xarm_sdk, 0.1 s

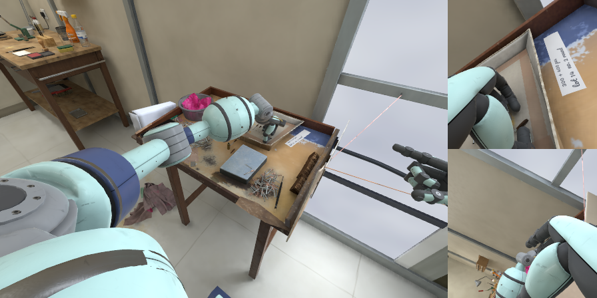R 482 -60 266, -26 95 17, 96 27 -5, 72, tips 15 -12 123, 15 105 124, 6 44 75, -10 40 66. L 738 288 -2, -1 0 -100, -100 -5 1, 13, tips 17 -29 106, 17 -70 107, 6 -43 73, -10 -41 65. Camera 115 50 520, 59 45 -67, 60 -80 -1
right.set_servo_cartesian([482.0, -59.6, 265.8, -15.9, -79.9, -58.9])
right.set_gripper_position(637)
right.move_thumb(15.1, -12.3, 123.0)
right.move_index(15.5, 105.5, 123.8)
right.move_middle(5.9, 43.8, 74.6)
right.move_ring(-10.0, 40.4, 65.9)
left.set_servo_cartesian([738.0, 287.7, -1.8, 179.5, -0.1, -86.9])
left.set_gripper_position(113)
left.move_thumb(17.3, -28.6, 106.0)
left.move_index(17.0, -69.6, 107.0)
left.move_middle(6.3, -43.2, 73.0)
left.move_ring(-9.8, -40.6, 65.3)

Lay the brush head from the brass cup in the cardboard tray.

right.set_servo_cartesian([482.0, -59.6, 265.8, -15.6, -79.9, -59.1])
right.set_gripper_position(634)
right.move_thumb(14.9, -12.0, 123.1)
right.move_index(15.7, 105.6, 124.2)
right.move_middle(5.8, 43.0, 75.2)
right.move_ring(-10.2, 40.0, 66.6)
left.set_servo_cartesian([738.2, 287.5, 13.7, 179.5, -0.1, -86.9])
left.set_gripper_position(105)
left.move_thumb(17.3, -29.2, 105.8)
left.move_index(16.7, -69.3, 106.9)
left.move_middle(6.3, -43.2, 69.9)
left.move_ring(-9.8, -40.6, 62.3)
